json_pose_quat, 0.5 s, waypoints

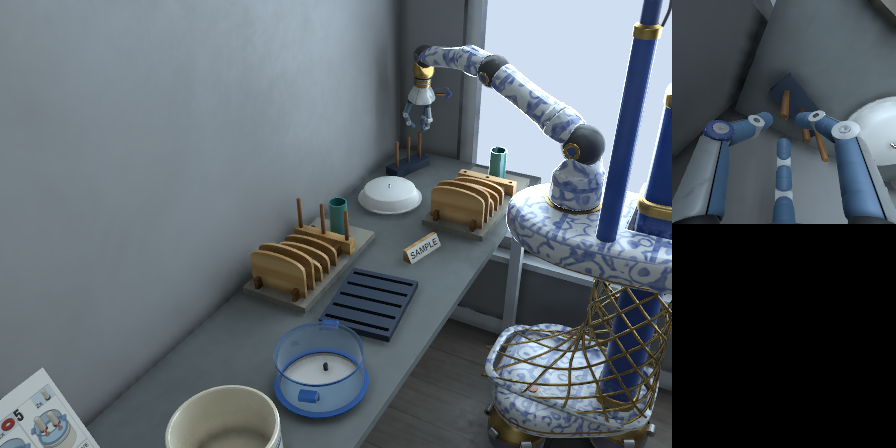R 658 -263 156, 6 -3 -100, 2 100 -3, 31, tips 0 -23 147, 20 12 146, -20 11 146. Base. Camera -242 1723 1133, 46 -71 -54, -86 -51 -5
{"arm": {"position": [0.658, -0.263, 0.156], "rotation": [0.032, 0.009, 0.999, -0.014], "gripper": 0.031, "thumb": [0.000, -0.023, 0.147], "index": [0.020, 0.012, 0.146], "middle": [-0.020, 0.011, 0.146]}, "base": [0.000, 0.000, 0.000]}

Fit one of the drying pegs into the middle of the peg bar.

{"arm": {"position": [0.657, -0.265, 0.129], "rotation": [0.029, 0.008, 0.999, -0.017], "gripper": 0.011, "thumb": [0.000, -0.014, 0.146], "index": [0.013, 0.007, 0.146], "middle": [-0.013, 0.007, 0.146]}}
